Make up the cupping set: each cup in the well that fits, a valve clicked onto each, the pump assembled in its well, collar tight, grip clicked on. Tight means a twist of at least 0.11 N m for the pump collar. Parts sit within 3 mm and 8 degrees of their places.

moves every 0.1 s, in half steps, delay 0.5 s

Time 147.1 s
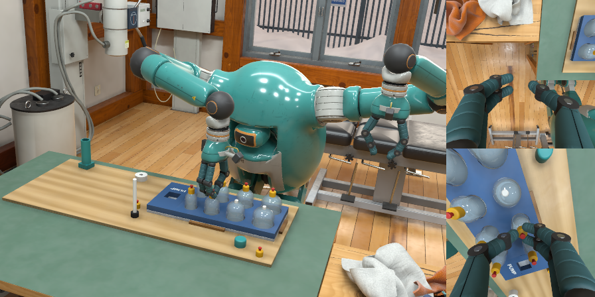C521 R508649551499600497439497421006t500487644i512511646m488510646e455578604 L613612545501600500408501538024t500521646i512480647m488480647e665585589

Rt500496501m500505500
Ri500502501m500502501
R498498500
R490482502500502500500
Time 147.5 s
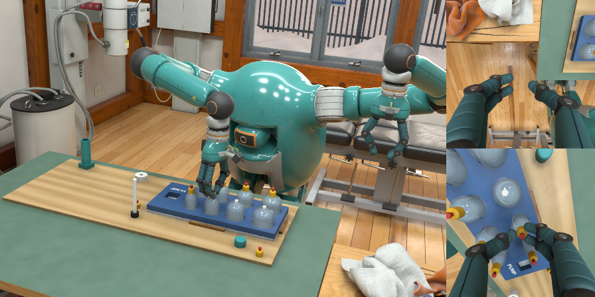C521 R508649551499600497439497421013t500484644i512515646m488514646e455578604 L613612545501600500408501538024t500521646i512480647m488480647e665585589

R476466504
R449460510502504500500
R423464514502506500500
R409472517502506498500
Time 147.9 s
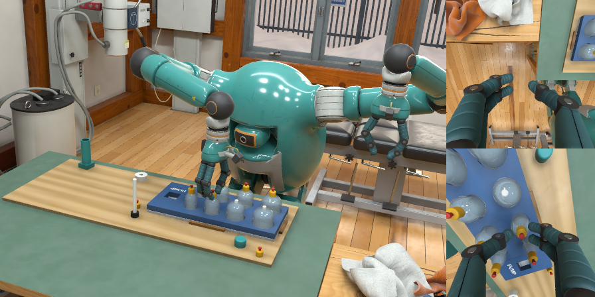C521 R508649551499600497439497421025t500479645i512521647m488520647e455578604 L613612545501600500408501538024t500521646i512480647m488480647e665585589

R406482519502506498500e441492548
R404490520504508499500
R404494520502508500500
R404504520502506500500
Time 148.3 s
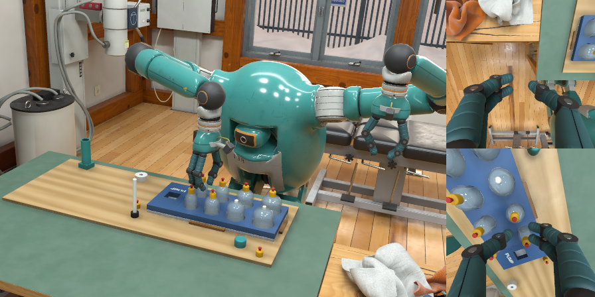C521 R497641553499600498436498423024t500479645i512521647m488520647e448575609 L613612545501600500408501538024t500521646i512480647m488480647e665585589

R406514517502506500500
R419532515502506500500e465518532
R435550512502506500500e472520525
R459566509e482524511
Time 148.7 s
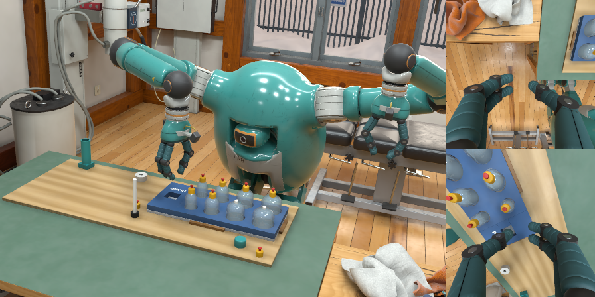C521 R477638558501600499432500426024t500479645i512521647m488520647e435575620 L613612545501600500408501538024t500521646i512480647m488480647e665585589

R481576505
R494564501
R498544500
R502522500
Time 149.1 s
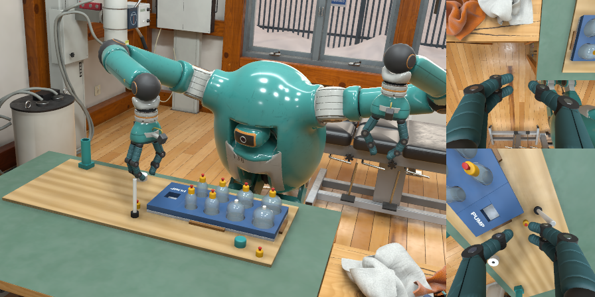C521 R459645561502600500429501429024t500479645i512521647m488520647e426579628 L613612545501600500408501538024t500521646i512480647m488480647e665585589

R502508500
hold
hold
R500512500
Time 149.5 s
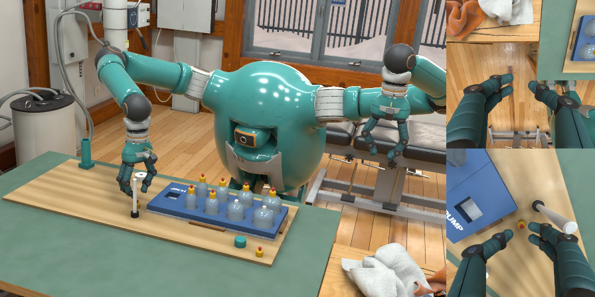C521 R456658562501600500429501430024t500479645i512521647m488520647e425584628 L613612545501600500408501538024t500521646i512480647m488480647e665585589

R500524500
R500528502
R500522502
R500512500
hold
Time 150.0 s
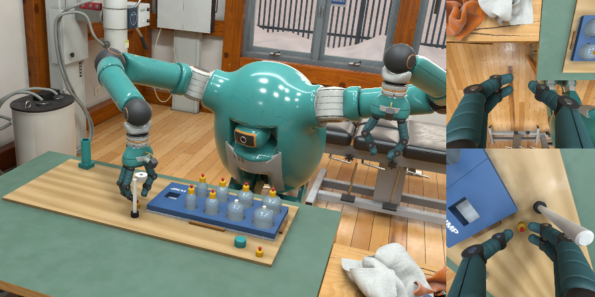C521 R457659562501600500429501430024t500479645i512521647m488520647e424585627 L613612545501600500408501538024t500521646i512480647m488480647e664585589

hold
hold
Rt500504501i500494500m500494500
hold
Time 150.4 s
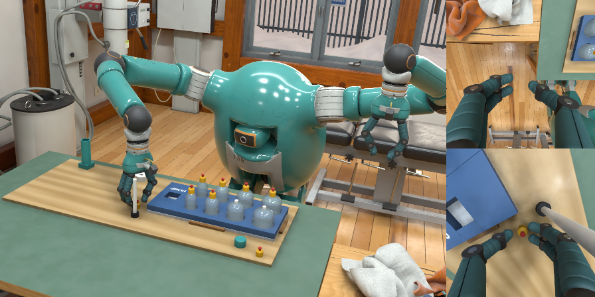C521 R457664562501600500429501430024t500479645i512520647m488520647e424588626 L613612545501600500408501538024t500521646i512480647m488480647e664585589

Rt500505500i500494500m500494500
Rt500506500i500494500m500494500
Rt500506500i500494500m500495500
Rt500503499i500497499m500497499
Rt500507497i500495498m500495498
Rt500510495i500492496m500492496
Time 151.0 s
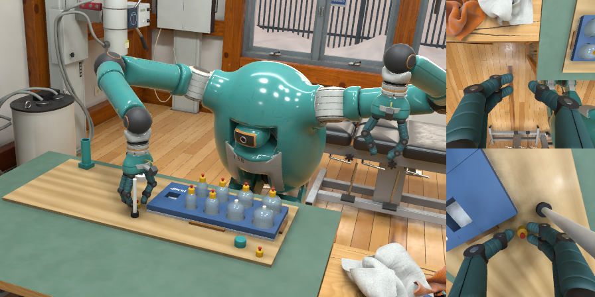C521 R457665562501600500429501430017t500482646i512516647m488516647e424588626 L613612545501600500408501538024t500521646i512480647m488480647e664585589

R500488500
R500462500t500510496i500491497m500492497
R500434500i500492497e506464509
R502412500e508458511
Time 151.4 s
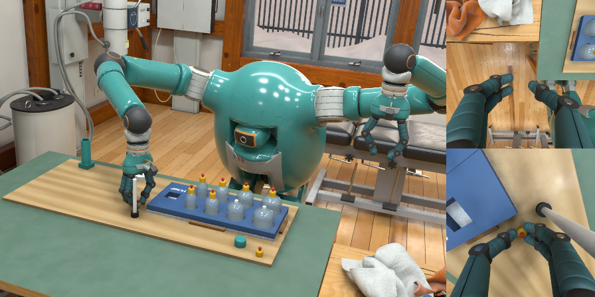C521 R457664562501600500429501430009t500486646i512512647m488512647e424588626 L613612545501600500408501538024t500521646i512480647m488480647e665585589

R519406495e514462502
R545418491e526466486
R570438483500500502500
R590464479
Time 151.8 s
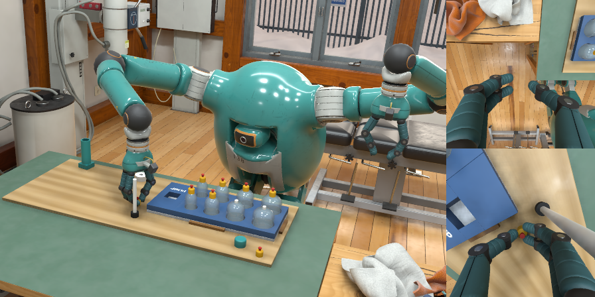C521 R457661562502600500429501430007t500487645i512511646m488511646e424586627 L613612545501600500408501538024t500521646i512480647m488480647e664585589

R599484476498500502500
R603496475e560486448
R603504475498500502500
R604506477
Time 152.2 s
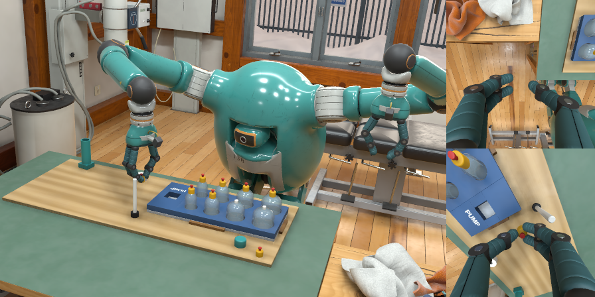C521 R461642561502600500429501430006t500488645i512511646m488511646e428578627 L613612546501600500408501538024t500521646i512480647m488480647e665585589

R604508477498500500500
R603508475e576498457
R601508476496500501500
R602510478
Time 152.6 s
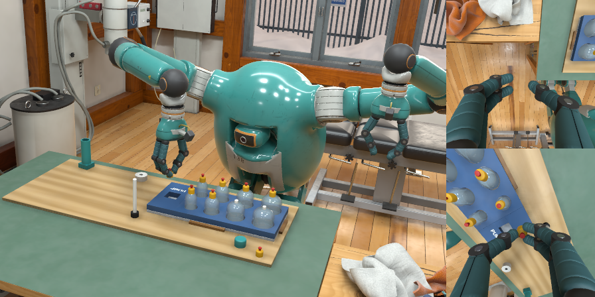C521 R485637555499600499429499430006t500488645i512511646m488511646e443573614 L613612545501600500408501538024t500521646i512480647m488480647e665585589

R586514480
R559516487498500500500
R533512493
R514506498
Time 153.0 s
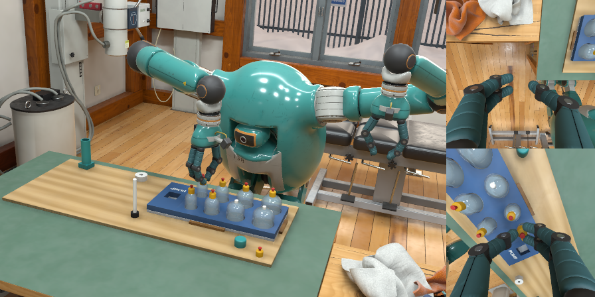C521 R507639550499600499429498430006t500488645i512511646m488511646e460574603 L613612545501600500408501538024t500521646i512480647m488480647e664585589

R502502500
hold
hold
R498510500502500500500
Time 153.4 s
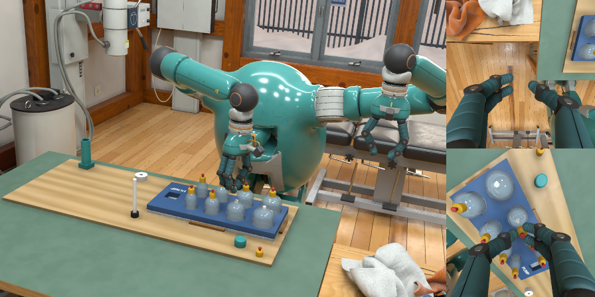C521 R522641546498600498429497430006t500488645i512511646m488511646e470576599 L613612545501600500408501538024t500521646i512480647m488480647e665585589

R498520500504498497500
R498524500
R498520500
R500514500e506500497
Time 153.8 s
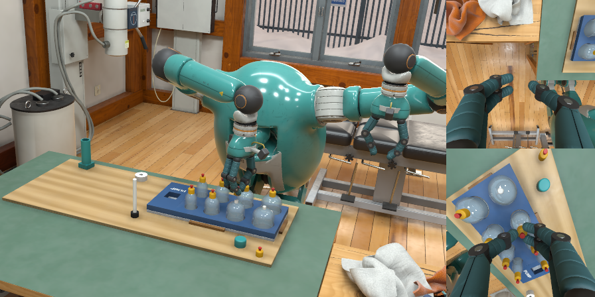C521 R524642546498600497429496430006t500488645i512511646m488511646e471577598 L613612545501600500408501538024t500521646i512480647m488480647e665585589

R500510500
R500506500
hold
hold
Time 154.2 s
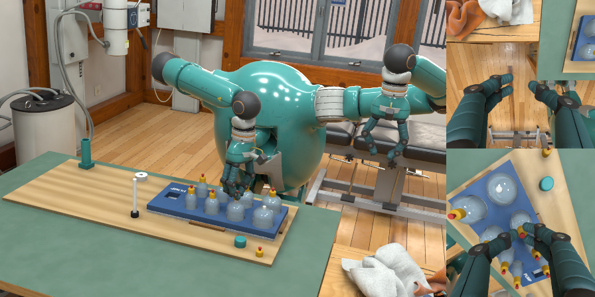C521 R524647546499600499430498429006t500488645i512511646m488511646e471579597 L613612545501600500408501538024t500521646i512480647m488480647e665585589

R500506500t500515493i500488495m500489496
R500512500t500517492i500486494m500487495
R500522500
R500530500t500517492i500486494
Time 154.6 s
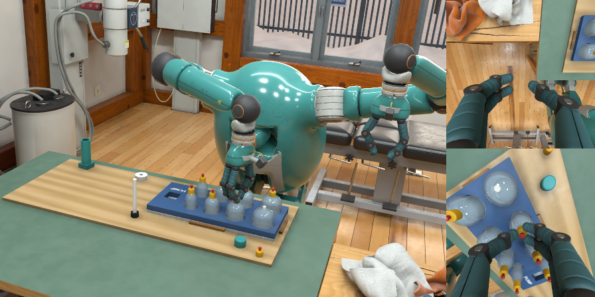C521 R524648546499600499429498429006t500488645i512511646m488511646e471579597 L613612545501600500408501538024t500521646i512480647m488480647e665585589

R500530500t500518491m500486494
Rt500519491i500485494m500485494
R498514498t500520490m500485493
R498500498i500484493m500484493
R500490498
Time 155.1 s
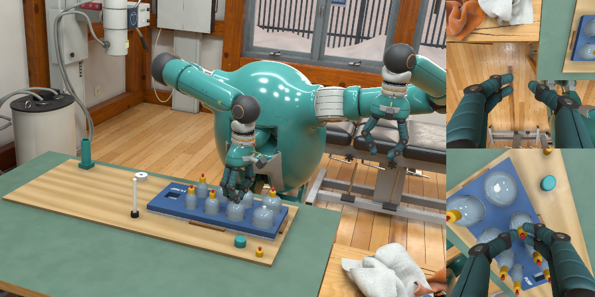C521 R524649546499600498429498429005t500488644i512510646m488510646e471580597 L613612546501600500408501538024t500521646i512480647m488480647e665585589

R500482500
R500482502
R500492500
hold
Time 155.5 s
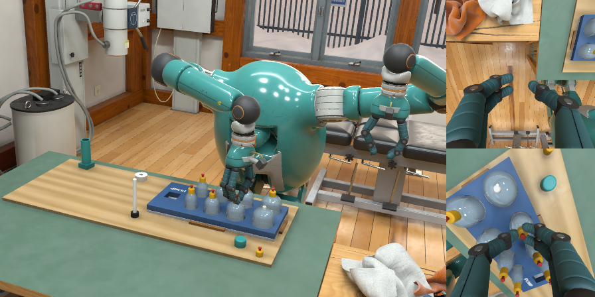C521 R524649546499600498429498429005t500489644i512510646m488510646e471580597 L613612546501600500408501538024t500521646i512480647m488480647e665585589

hold
hold
R500512500
R500520500
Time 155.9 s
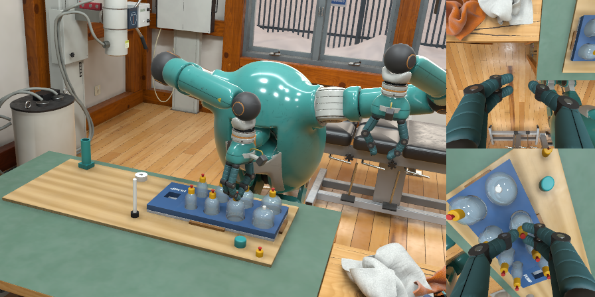C521 R524646546499600499429498429005t500489644i512510646m488510646e471579598 L613612546501600500408501538024t500521646i512480647m488480647e665585589

R500516500
R500506500
hold
hold
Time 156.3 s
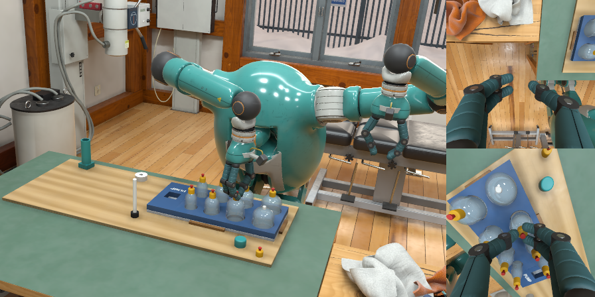C521 R524646546499600499429498429005t500489644i512510646m488510646e471579597 L613612545501600500408501538024t500521646i512480647m488480647e665585589

Rt500519490i500485493m500485493
Rt500513494i500490496m500491496
Rt500500499i500501499m500501499
Rt500491501i500508501m500509501
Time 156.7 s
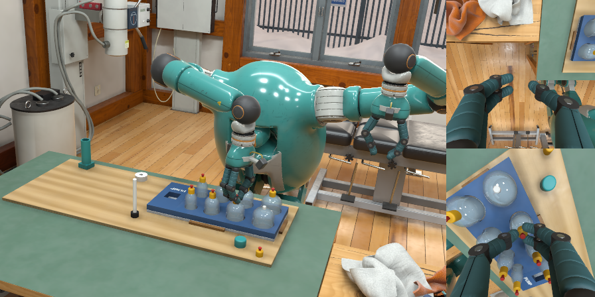C521 R524649546499600498429498429005t500489644i512511646m488510646e471580597 L613612545501600500408501538024t500521646i512480647m488480647e665585589

Rt500490501i500509501m500510501
Rt500490501i500509501m500510501
Rt500496501i500505501m500505501
Ri500501500m500501500
R500496500t500501500 L498502498
R498478500 L478514489
R493458505m500499500e498472511 L456528479
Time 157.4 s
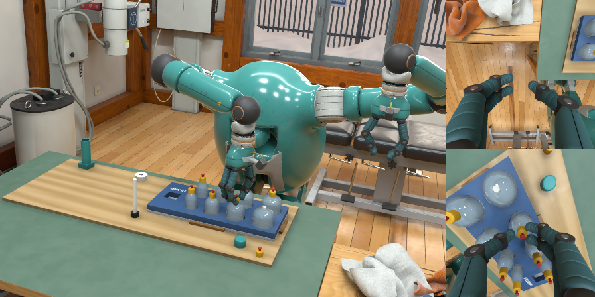C521 R524649546499600499429498429023t500479645i512519647m488519647e471580597 L613612545501600500408501538024t500521646i512480647m488480647e665585589

R474454525 L434540468
R453458546 L421550462
R437462563 L412554459e450482443
R430466570502500500500 L412554457
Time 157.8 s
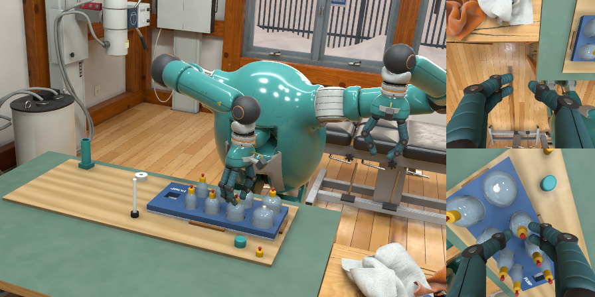C521 R524647546499600499430498429025t500478646i512520647m488521647e471580597 L611613545501600500408501538024t500521646i512480647m488480647e664585588

R427470573 L412552457
R427472573 L414556457500500502500
R427472573e424480571 L414554457
R427472573502500500500e429482576 L414554459
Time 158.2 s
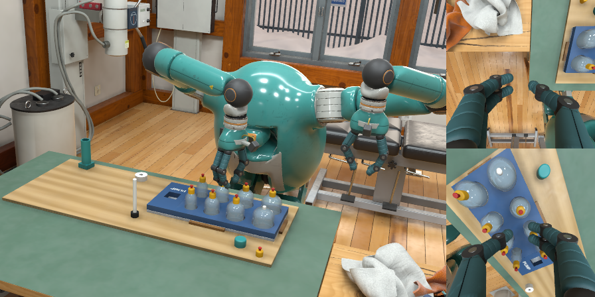C521 R517639553499600498430498429025t500479645i512520647m488520647e464574602 L598622538501600500408501538024t500521646i512480647m488480647e658583580

R425472575e430492580 L412554459
R425474573504500499500e434498583 L412554457
R425476573 L414554457
R427474573502500500500 L414554457e413518463
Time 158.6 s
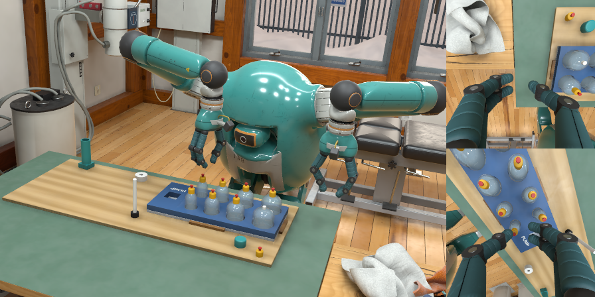C521 R499631571499600498430498429025t500479645i512520647m488520647e442567618 L576635527501600501408501538024t500521646i512480647m488480647e641581564

R427474573 L414552459
R425474575502500500500 L419550460
R425476575 L436542470
R427476573 L456526479
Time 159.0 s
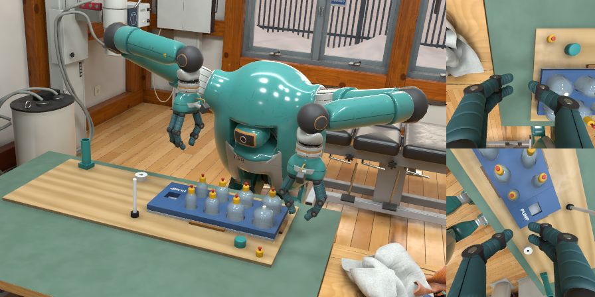C521 R485626585500600499430499429025t500479645i512520647m488520647e431566632 L560645519501600500408501538024t500521646i512480647m488480647e627584556

R427474573502500500500 L478512489
R427474573
R427474573
R430476570
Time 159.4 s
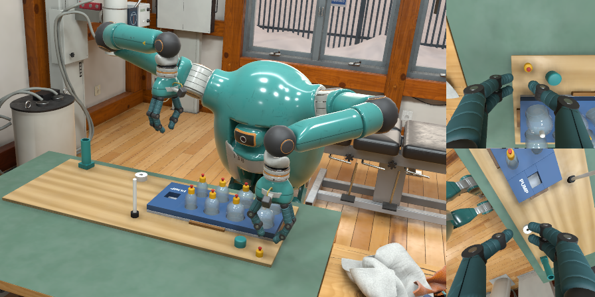C521 R467620603501600499430500429025t500479645i512520647m488520647e417571659 L540658510501600501408501538024t500521646i512480647m488480647e604591548

R446482553
R463488536
R482494517
R495498505502502500500
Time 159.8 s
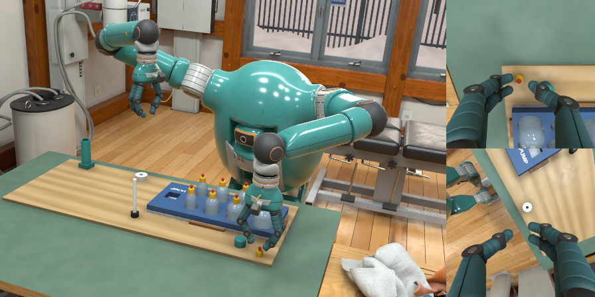C521 R451615619501600499430500429025t500479645i512520647m488520647e413579681 L538659509501600500408501538024t500521646i512480647m488480647e601592547

hold
hold
L500514500
L500526500502502500500
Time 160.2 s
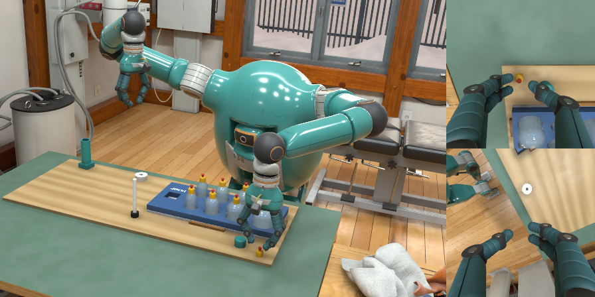C521 R442612628501600499430500429025t500479645i512520647m488520647e414584691 L538659509500600500408501538024t500521646i512480647m488480647e601592547

L500530502
L500522500
L500512500
hold
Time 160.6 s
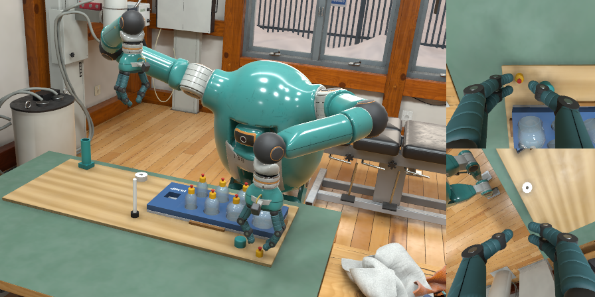C521 R442612628501600500429501429025t500479645i512520647m488520647e414584690 L538659509500600500408500538024t500521646i512480647m488480647e601592547

hold
hold
L500502500t500494500i500506500m500506500
hold
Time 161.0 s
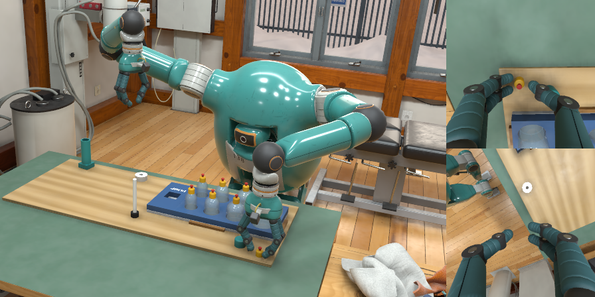C521 R442612628501600500429501429025t500479645i512520647m488520647e414584690 L538665509501600501408500539024t500521646i512480647m488480647e600595547

Li500506500m500506500
Lt500494500i500506500m500506500
Lt500498499i500502499m500502499
Lt500494498i500504498m500504498
Lt500491496i500507497m500507497
Lt500489496i500508497m500508497
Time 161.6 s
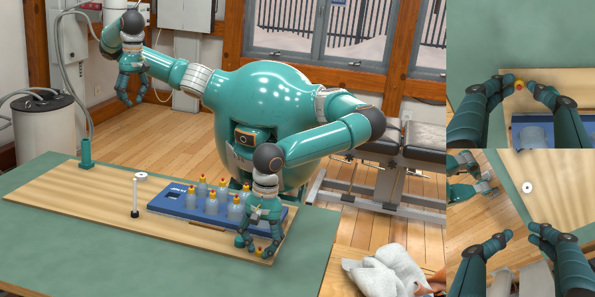C521 R442612628501600500429501429025t500479645i512520647m488520647e414584690 L538665509501600501408500539017t500517646i512483647m488483647e600595547

L501492508m500508497
L501476520500500498500m500508497
L504458538
L507444556500498498500
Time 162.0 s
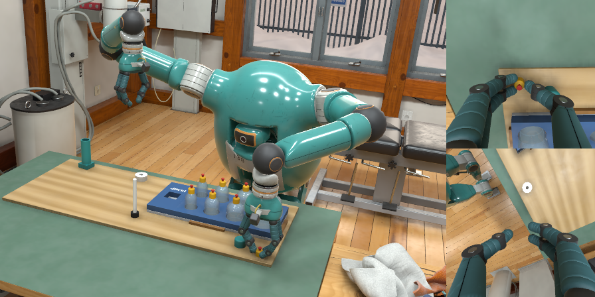C521 R442612628501600500429501429025t500479645i512520647m488520647e414584690 L538665509501600501408500539009t500514645i512488646m488487646e600595547

L509440567499498496500
L507440572499500496500e523456515
L508444574499500496500e523456517
L507450572499500496500
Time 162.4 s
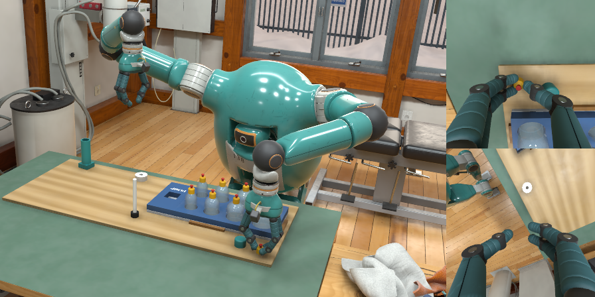C521 R442612628501600500429501429025t500479645i512520647m488520647e414584690 L538662512501600500408501539007t500512645i512488646m488488646e603592547

L506464560
L505484542
L504496524502500498500
hold
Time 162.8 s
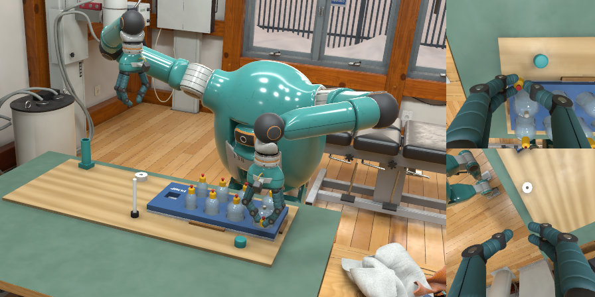C521 R442612628501600500429501429025t500479645i512520647m488520647e414584690 L540651525503600499408503539007t500512645i512488646m488488646e608585550

hold
hold
L497512496503500504500
L497522494505500505500
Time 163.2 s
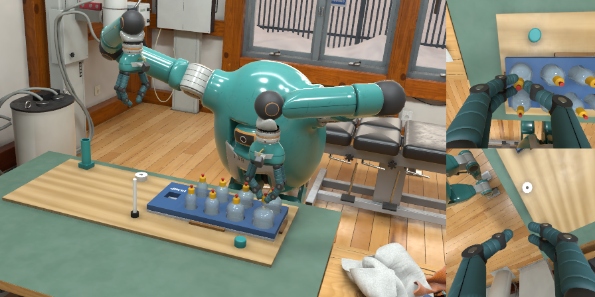C521 R442612628501600500429501429025t500479645i512520647m488520647e414584690 L541643538505600498408505539007t500512645i512488646m488488646e611579552

L499522494
L500518498
L500514500
L500512500
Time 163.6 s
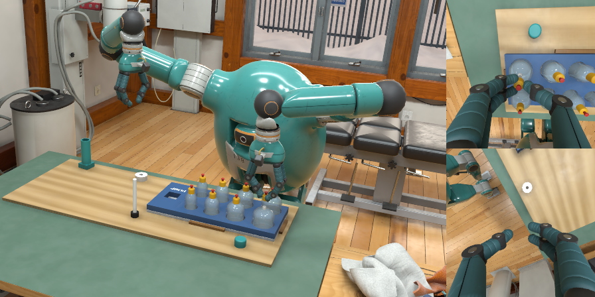C521 R442612628501600500429501429025t500479645i512520647m488520647e414584690 L541643539506600499408506539007t500512645i512488646m488488646e611579552

hold
L500504500
hold
hold
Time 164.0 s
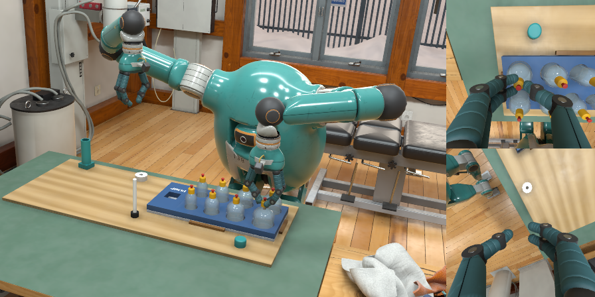C521 R442612628501600500429501429025t500479645i512520647m488520647e414584690 L541647538503600501408503539007t500512645i512488646m488488646e612582551

L500506500t500489495i500509497m500510497
L500512500t500482491i500515494m500515494
L500520500t500480489i500516493m500517492
L500528500
